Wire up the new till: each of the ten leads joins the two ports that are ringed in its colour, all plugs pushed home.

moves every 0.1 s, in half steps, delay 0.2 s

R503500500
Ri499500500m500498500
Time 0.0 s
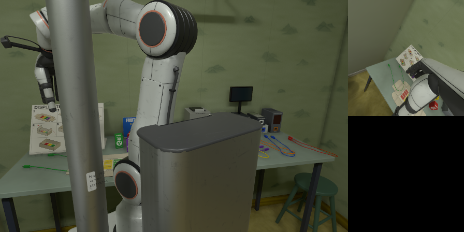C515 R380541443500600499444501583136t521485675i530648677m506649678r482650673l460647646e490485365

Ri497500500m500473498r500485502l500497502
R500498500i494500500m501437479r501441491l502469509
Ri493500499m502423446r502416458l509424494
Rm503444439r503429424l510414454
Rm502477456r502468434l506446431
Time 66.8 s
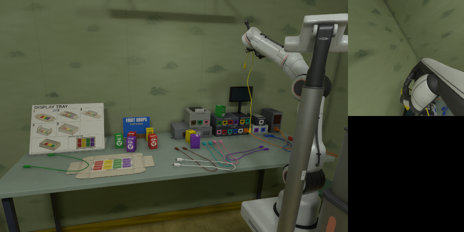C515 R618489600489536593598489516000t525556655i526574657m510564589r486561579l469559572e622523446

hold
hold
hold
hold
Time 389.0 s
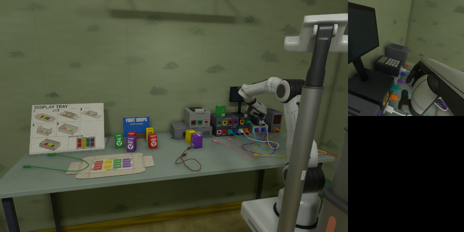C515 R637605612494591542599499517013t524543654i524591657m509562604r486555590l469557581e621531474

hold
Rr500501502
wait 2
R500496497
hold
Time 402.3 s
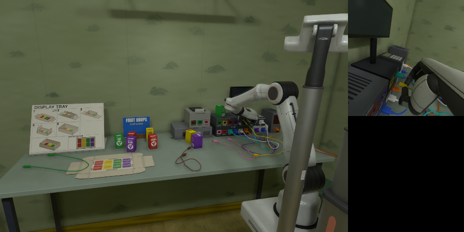C515 R628616612516589543595474518000t527552653i526580657m509565588r485561579l468559571e614534479

R498498511t501509497
R499498508501500502500
R499498508501502502500
hold
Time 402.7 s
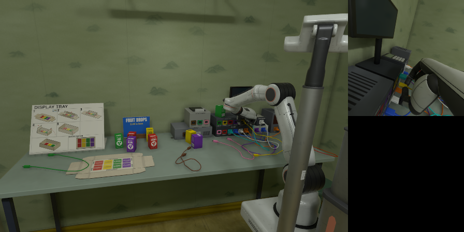C515 R627616615517589543595473519000t526552653i526580657m509565588r485561579l469560572e613536482

R500498503
Rt502511496i503486492m500499501
Rt502514494i503484490
R500498503500500503500t502517493i504482489
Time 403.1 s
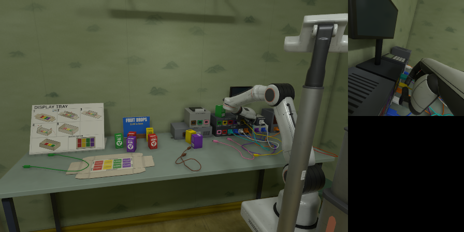C515 R627616616517589543595474518000t526552653i526580656m509565588r485561579l469560572e613536483

Rt503519491i505479487
R501498502500500500500t503521490i505477485
Rt504522489i506476484
hold
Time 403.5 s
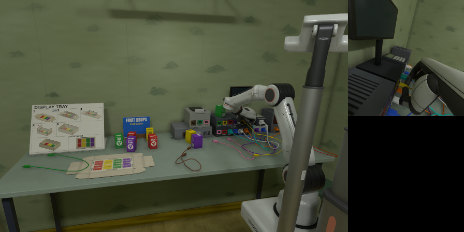C515 R627616616516589543595475518000t526552653i526580657m509564589r485561579l469560572e613537483

hold
R498500504498502501500
R496500508498504501500
R494500509500506503500
R494500509
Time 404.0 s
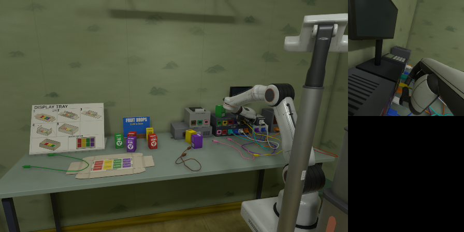C515 R627616616516589543595475517000t526552653i526580656m509564589r485561579l469560572e613537484

R496500511500502503500
R497500510
R497500510498502501500
R497500510498502501500
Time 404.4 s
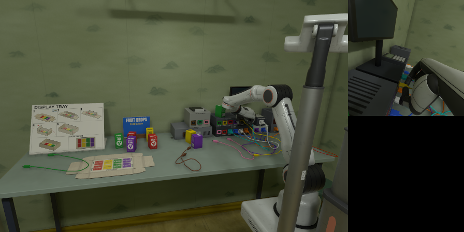C515 R626616618516589542596477513000t525552653i526580656m509564589r485561579l469560572e612538486

hold
hold
R498500504500496500500t503522489i505476485
R499500498500494497500
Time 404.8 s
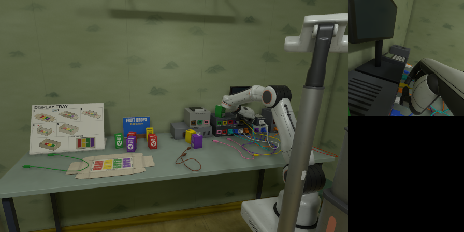C515 R626616618516590541597478512000t525553653i526580656m509564589r485561579l469560572e612539487

R500500497499494496500
R501500494
R500498500498500501500
R498500507498504504500
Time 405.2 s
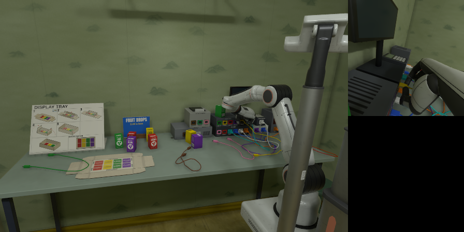C515 R626616618516589542596476514000t525553653i526580657m509564589r485561579l469560572e612538486

R497500512499504506500
R497500515499502506500
R497500515500500503500
hold
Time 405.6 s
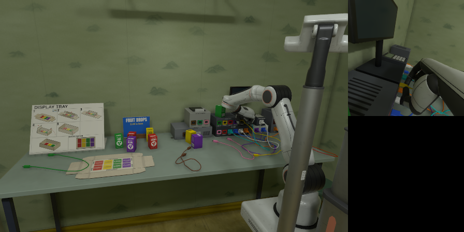C515 R626616618515590541597478512000t524553653i526580657m509564589r485561579l469560572e612539487

hold
hold
R497500510498496497500t503511495i503487493
R499502508498492494500t501500500i500499500l500500501
Rt500499500i500501500l500500501
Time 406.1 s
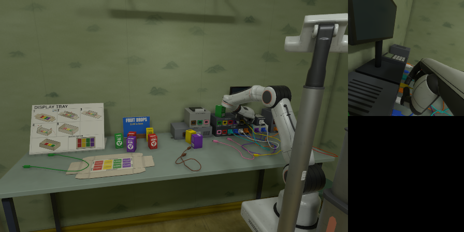C515 R626616618515590542597479511000t522553653i526580657m509564589r485561579l469560572e612540488

R498500507t500498500i499501500l501500500
R500498503t501498500i500501499l501500500
R502492499i500501499
R502482496
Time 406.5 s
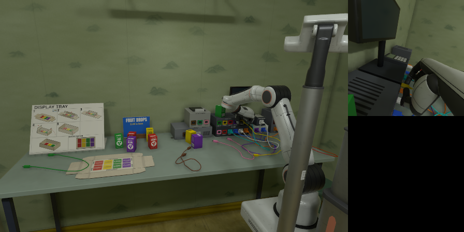C515 R626616620516590542596477514000t522551653i526582657m509564589r485561579l468559572e612540488

R503470490500500503500
R506462478500498510500
R511460464500498520500t500500501i499502500m500499507r500499502l500500503
R512466456499498526500t501500501m500497510r500497509l501497507
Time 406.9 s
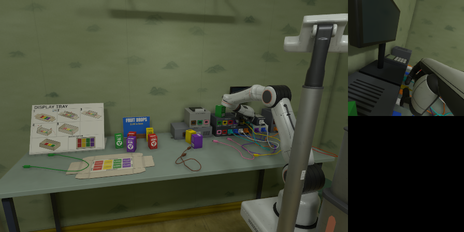C515 R626613619515590541596477514002t523550653i526583656m509564589r485561579l468560572e612539486

R512476456498498527500t501499501m500498511r500498506l502495507
R509488468499498521500t501499501m500500508r500498509l501498505
R507492482498498514500r500499507l500501504
Rm500500503l500501504
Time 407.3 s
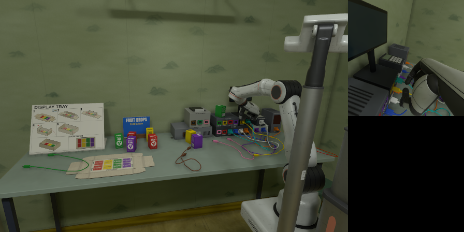C515 R627606611499591541599494516002t523549654i525585657m509561599r486559586l469556578e617532475

R502496496i500499500m499500503
R500498497r500499502
Rl501499501
R506498498t501497500i500502500m500501501
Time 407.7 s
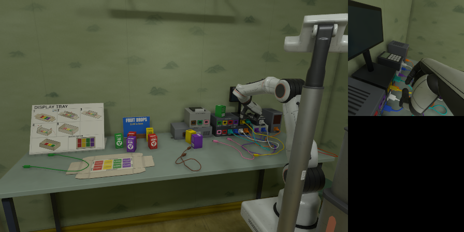C515 R627606609493591540599500517003t524549654i525585657m509561604r486558593l469556583e619530473

R526500495t501496500i500504500l501499501
R551500491503500500500
R577500489t500498500
R596500487
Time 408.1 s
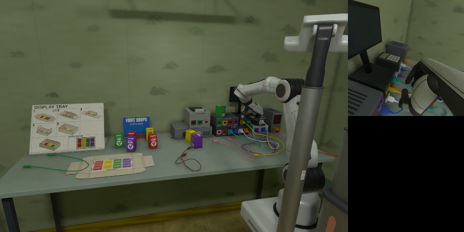C515 R631606609493591540599500517008t525546654i525588657m509562605r486557594l470555584e619530472

R603500487
R606498484
R605498486
R603498487
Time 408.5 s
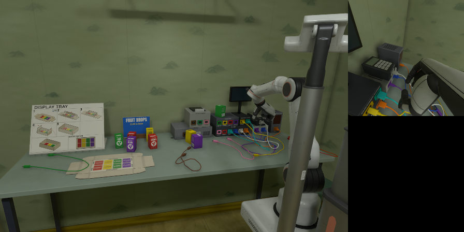C515 R651606606492591541599500517010t525544654i525589657m509562606r486557594l470555584e625528469

R605504486
R603508484
R602510485
R603512487
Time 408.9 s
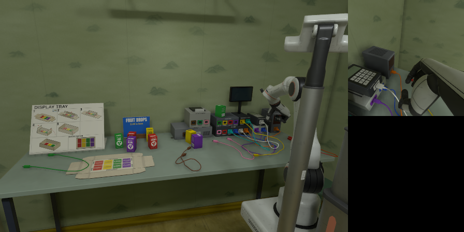C515 R674607604492591541598501517010t525544654i525589657m509562606r486557594l470555584e630528467

R600520487
R593530487500500497500
R571552491502500496500
R551572494502500493500
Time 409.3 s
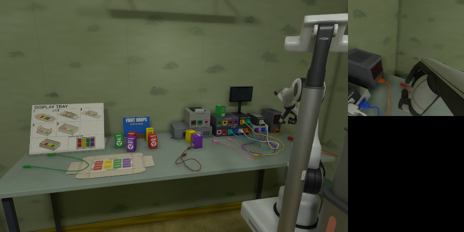C515 R696611601492591541598501517010t525544654i525589657m509562606r486557594l470555584e636529469

R532576496502502493500
R524562495502502493500
R516546495
R510534497
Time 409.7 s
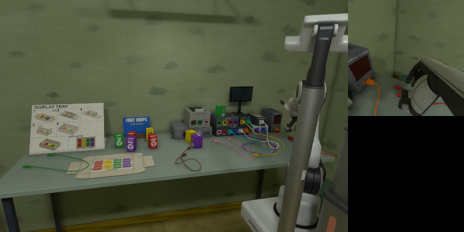C515 R707626600495591542598498518010t525544654i525589657m509562606r486557594l470555584e641532474

R504516499500500497500
hold
hold
hold
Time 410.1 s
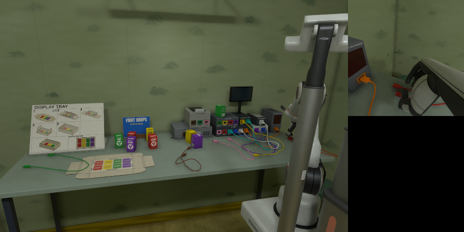C515 R709632600496591542598496518010t525544654i525589657m509562606r486557594l470555584e643533476

hold
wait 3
R498502514
R500506530500496500500
R500508540500494500500
